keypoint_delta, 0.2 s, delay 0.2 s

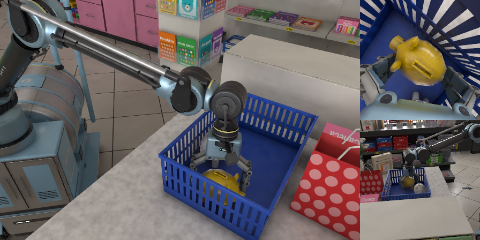R 113 603 502, -3 98 -17, -99 0 16, 120. Camera 1392, 1 61 80, 100 -1 0

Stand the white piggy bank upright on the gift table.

R501468519505499513503501494
